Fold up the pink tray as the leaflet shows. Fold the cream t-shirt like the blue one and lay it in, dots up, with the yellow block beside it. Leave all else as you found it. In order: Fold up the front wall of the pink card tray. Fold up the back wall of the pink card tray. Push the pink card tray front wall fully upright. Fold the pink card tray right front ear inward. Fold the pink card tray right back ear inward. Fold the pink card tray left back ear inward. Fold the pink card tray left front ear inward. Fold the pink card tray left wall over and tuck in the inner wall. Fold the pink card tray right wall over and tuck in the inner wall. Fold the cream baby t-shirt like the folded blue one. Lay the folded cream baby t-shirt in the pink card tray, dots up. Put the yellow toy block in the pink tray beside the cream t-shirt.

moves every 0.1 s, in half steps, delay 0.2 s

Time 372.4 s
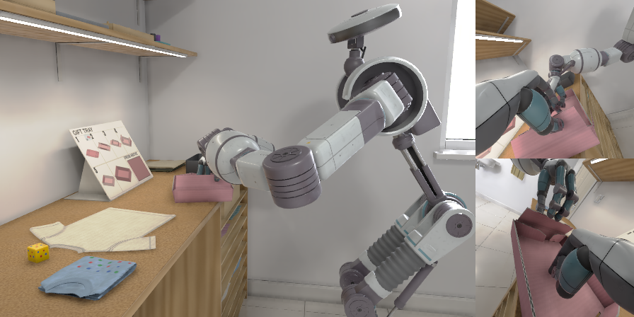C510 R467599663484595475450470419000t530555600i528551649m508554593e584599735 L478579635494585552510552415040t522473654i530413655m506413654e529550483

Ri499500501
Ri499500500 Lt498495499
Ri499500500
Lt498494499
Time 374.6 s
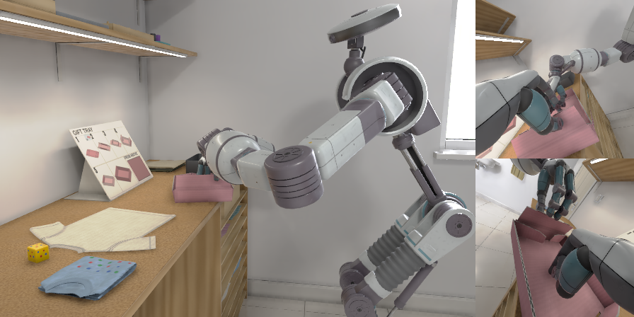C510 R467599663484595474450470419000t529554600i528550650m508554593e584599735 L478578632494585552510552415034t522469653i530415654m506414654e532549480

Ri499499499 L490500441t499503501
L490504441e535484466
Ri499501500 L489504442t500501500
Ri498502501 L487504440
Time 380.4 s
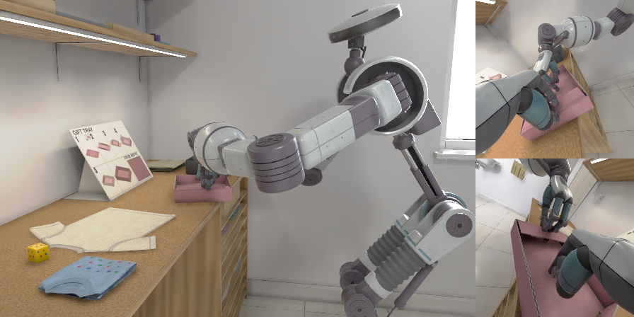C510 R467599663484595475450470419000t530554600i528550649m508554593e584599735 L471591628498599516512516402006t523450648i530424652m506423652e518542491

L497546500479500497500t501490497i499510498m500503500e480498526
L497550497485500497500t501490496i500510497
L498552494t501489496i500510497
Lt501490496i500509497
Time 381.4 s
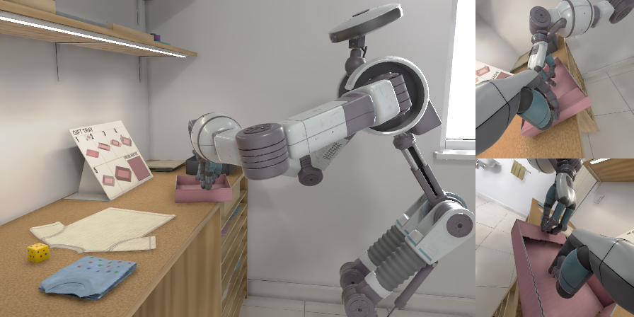C510 R467599663484595475450470419000t530554600i527551650m508554593e584599735 L471591629499600502512502401004t523450649i529426652m506424652e512538497

L498490491518500503500t499518504i500492502m500494502
L499498493524500504500t499509502i500492502
L501504494523500502500i500494502
L497506497i501495501
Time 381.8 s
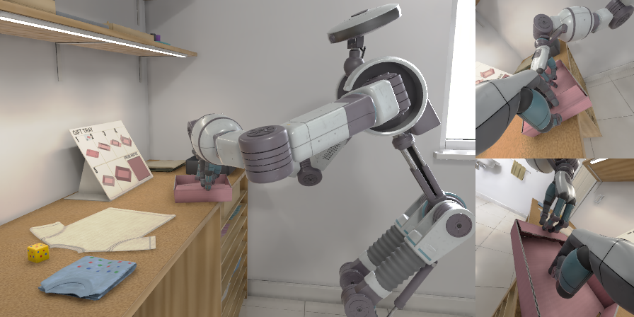C510 R467599663484595475450470419000t530554600i528550649m508554593e584599735 L471588627498599512512512401027t522466653i530420654m506417654e517540491

Lt500499500
Ri500499499
hold
hold
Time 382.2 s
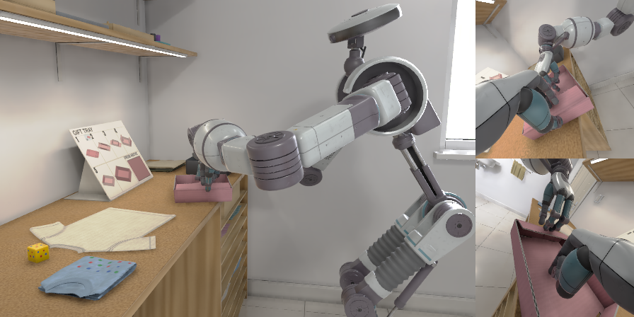C510 R467599663484595475450470419000t530554600i528550649m508554593e584599735 L471589627497598520512520403031t521467654i530415655m506417654e519542489

L498514501508500501500i500500501
L498522501516500500500
Ri500498499 L498526501507500499500i499500500
Ri500497499 L498526504492500499500i499502499e487496513
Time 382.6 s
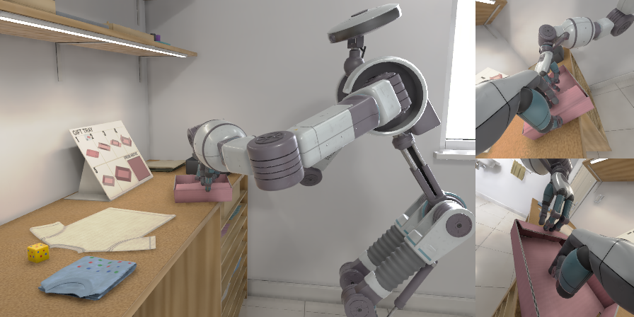C510 R467600663484595474450470419000t530555600i528550649m508554593e584599735 L471589628497598522511522403030t521467654i530415655m506417654e520542488

L498524510480500498500
Ri500497499 L498522510473500496500m500500501
L498522507473500496500
Ri501496498 L498520504478500495500m500500502
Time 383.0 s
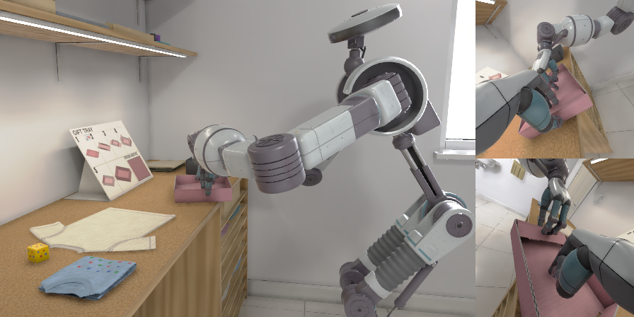C510 R467599663484595475450470419000t530555600i528550649m508554593e584599735 L471593628497598520512520403030t521467654i529416655m506417653e519543489

L497514500486500496500
L497510500493500498500
Ri500496498 Lm500502500
Ri500495498 Li501501500m500503500
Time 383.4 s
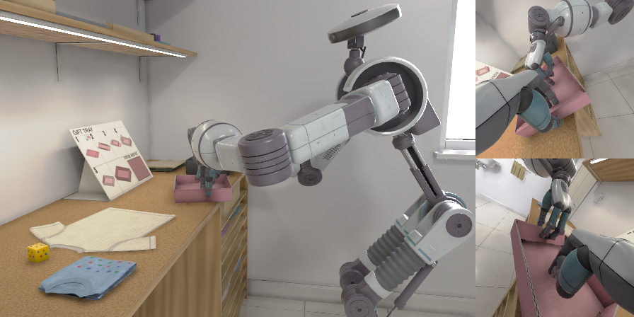C510 R467599663484595475450470419000t530555600i528550649m508554593e584599735 L471595629499600506512506401030t521467654i529417655m506415655e514541495

Lt500497500i501500500m500503499
L497508497496500498500t500495499i500503500m500504499
Ri501496498 L499510496492500499500t501493498i500504499m500504498
Ri500497498 L499512496492500499500
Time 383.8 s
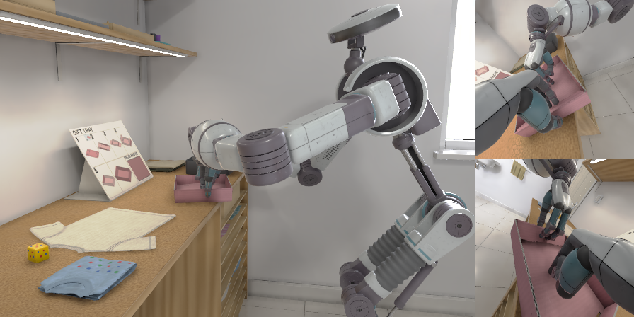C510 R467599663484595475450470419000t529554600i528550649m508554593e584599735 L471595629499600505512505401029t521466654i530417655m506415655e514541496

L499512496493500498500
Ri500498499 L499512493t500499500
L499510493
L499510493
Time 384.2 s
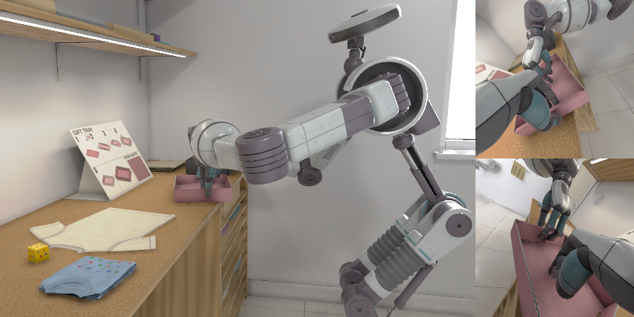C510 R467599663484595474450470419000t529554600i528550649m508554593e584599735 L471596628500600501511501401022t522460652i530418654m506417654e513540497

L499510493497500500500
hold
hold
Ri500499499 L499508496
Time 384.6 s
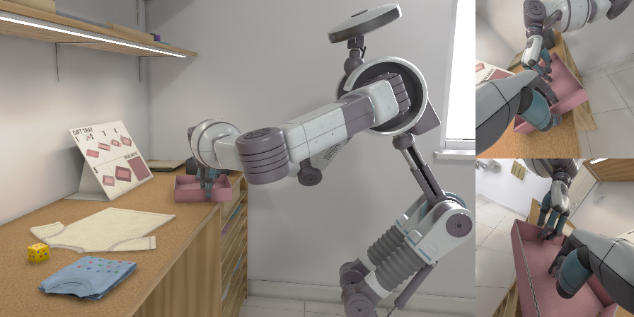C510 R467599663484595474450470419000t530554600i528550649m508554593e584599735 L471597627500600501512501401022t522460652i530418654m506417654e513540496

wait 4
Ri500498499
hold
Ri500497499
hold
Ri500497499
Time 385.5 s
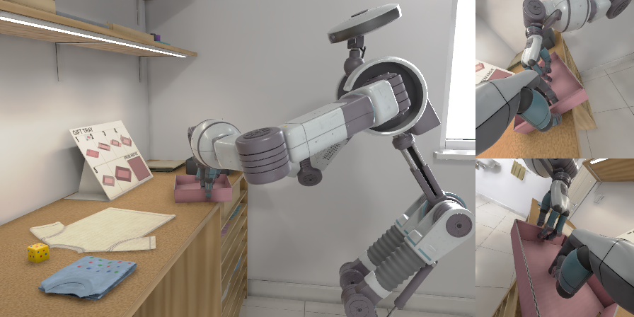C510 R467599663484595474450470419000t530555600i528550649m508554593e584599735 L471597627500600501511501401022t522460652i530417654m506417654e513540496

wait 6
Ri500498499
hold
hold
hold
hold
Ri500499499
hold
hold
hold
Ri500498500
Ri500498499
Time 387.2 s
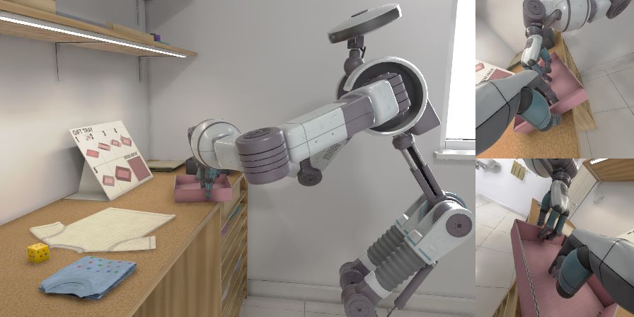C510 R467599663484595474450470419000t530555600i528550649m508554593e584599735 L471597627500600500511501401022t522460652i530417654m506417654e513540496

Ri500497499
Ri500498499
hold
hold
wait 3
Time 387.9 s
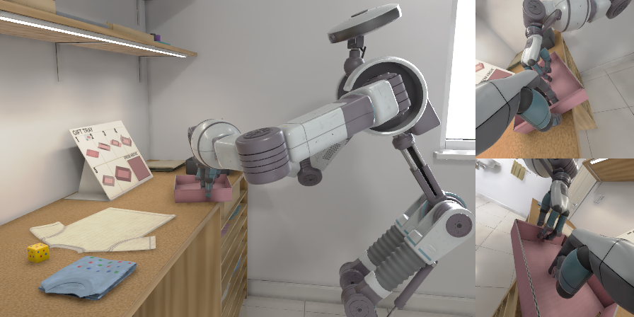C510 R467599663484595474450470419000t530554600i528550649m508554593e584599735 L471597627500600500511500401022t522460652i530418654m506417654e513540496

hold
Ri500499499
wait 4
Ri500498499
Ri500497499
hold
hold
Ri500497499
hold
hold
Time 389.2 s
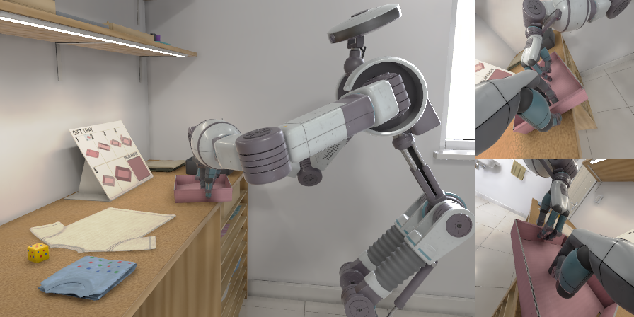C510 R467599663484595474450470419000t529554600i528550650m508554593e584599735 L471597627500600500511500401022t522460652i530418654m506417654e513540496

hold
Ri500498499
hold
Ri500499499
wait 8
Ri500498499
hold
hold
Ri500497499
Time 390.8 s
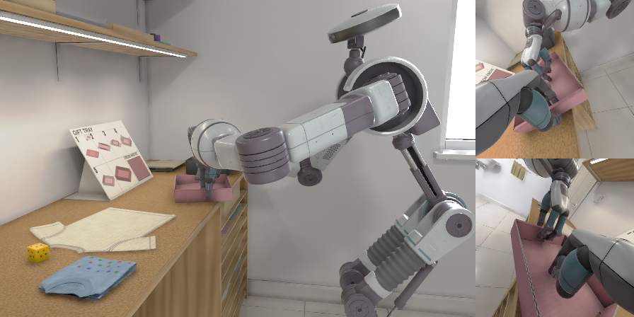C510 R467599663484595474450470419000t530555600i528550649m508554593e584599735 L471597627500600500511500401022t522460652i530418654m506417654e513540496

hold
hold
hold
Lm500502500
Ri500498499
hold
hold
Ri500499499
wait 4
Ri500498499
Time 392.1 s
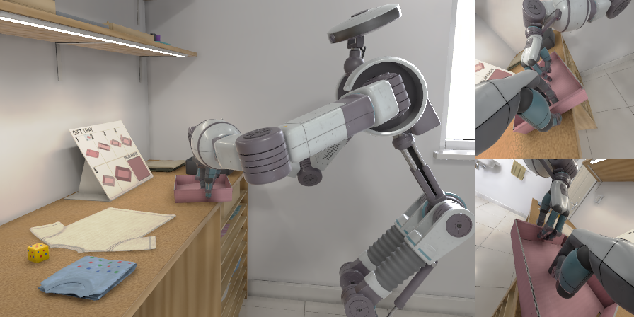C510 R467599663484595474450470419000t530555600i528550649m508554593e584599735 L471597627500600500511500401022t522460652i530418654m506417654e513540496

hold
Ri500497499
hold
Ri500496499
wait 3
Ri500497498
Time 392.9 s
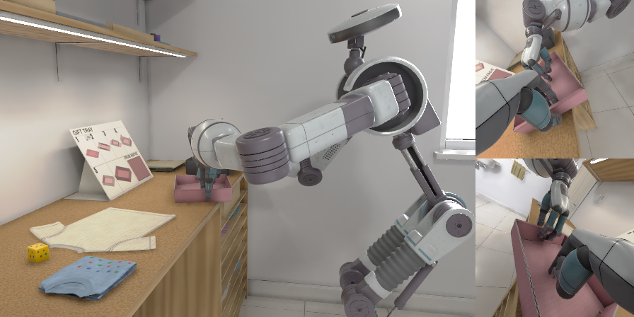C510 R467599663484595474450470419000t529553600i527550650m508554593e584599735 L471597627499600500511500401022t522460652i530418654m506418654e513540496

Ri500498498
Ri500499499
Ri499501500
hold
Ri499500500
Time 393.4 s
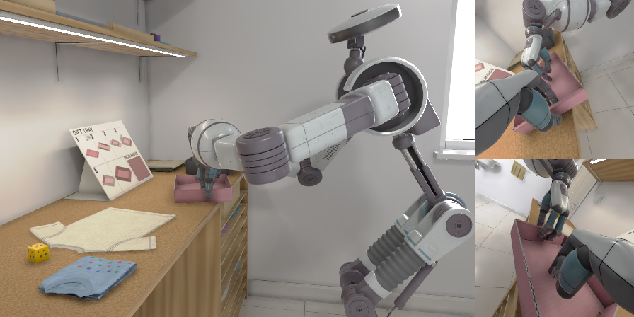C510 R467599663484595474450470419000t530555600i528550649m508554593e584599735 L471597627500600500511500401022t522460652i530418654m506418654e513540496

hold
Ri500499500
L499506496
L499506493
L498508491
L500508490
hold
L498508491
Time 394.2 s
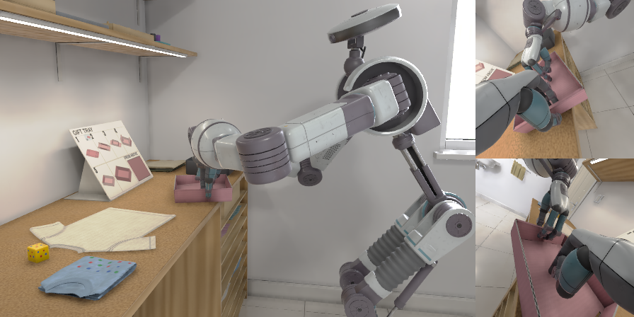C510 R467599663484595474450470419000t530555600i528551650m508554593e584599735 L471597627499600501511501401023t522460652i530417654m506416655e513540496

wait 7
Ri499500500
hold
hold
hold
hold
hold
Ri499501500
hold
hold
hold
Ri499500500
Ri500499500
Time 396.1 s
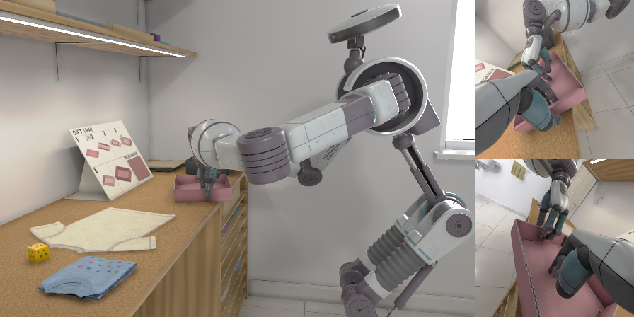C510 R467599663484595474450470419000t530555600i528551649m508554593e584599735 L471597626499600501511501401024t522460652i530415655m506415655e514540495

hold
hold
Ri500499499
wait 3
Ri500498500
Ri500497499
hold
hold
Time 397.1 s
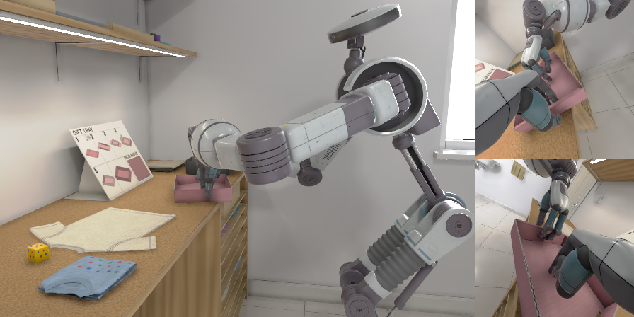C510 R467599663484595474450470419000t530555600i528550649m508554593e584599735 L471597626499600501511501401024t522460652i530415655m506415655e514540495

hold
hold
hold
hold
hold
hold
hold
hold
hold
hold
hold
hold
hold
hold
hold
Ri500498499
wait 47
Ri500497499
hold
hold
Ri500498499
hold
Ri500499499
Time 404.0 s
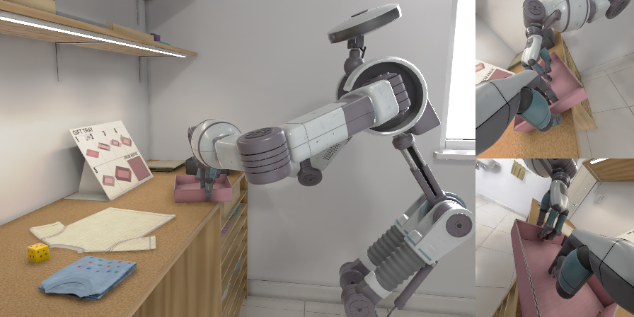C510 R467599663484595474450470419000t529554600i528550649m508554593e584599735 L471597626499600501511501401024t522460652i530415655m506415655e514540495

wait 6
Ri500498499
hold
hold
Ri500497499
hold
hold
hold
hold
hold
Ri500498499
hold
hold
Ri500499499
hold
hold
L497510497t500501500
R498520501 L497510503t500504500i500504499m500503499
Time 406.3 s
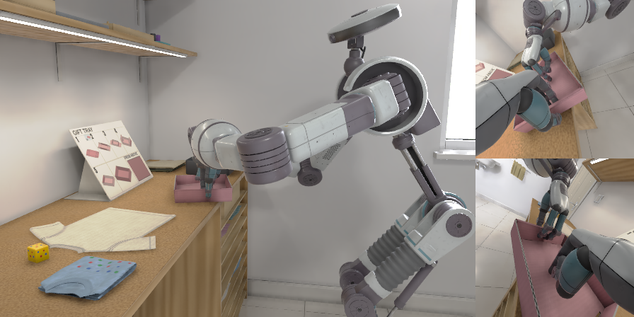C510 R467599663484595474450470419000t530555600i528551649m508554593e584599735 L471597626499600501511501401024t522460652i530415655m506415655e514540495

R498522501i500498499 L497514505t499506501i500502500m500502500
Ri500498499 L498516504t499506501m500501500
R500524503i500497499 L497516503
R500526503 L498514501
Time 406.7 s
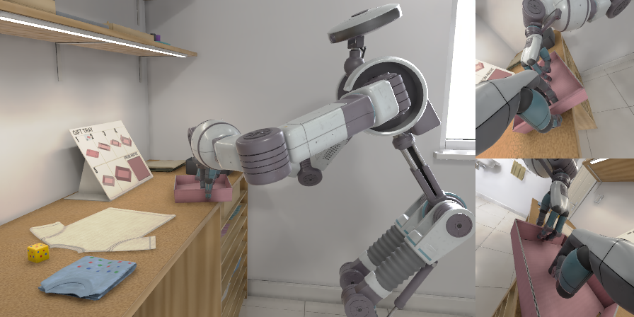C510 R467600663484595474450470419000t530555600i528550649m508554593e584599735 L471598627500600500511500401027t521464652i530416655m506416655e513541496

L497512500
L499510498i499502500m500502500
hold
Li499503500
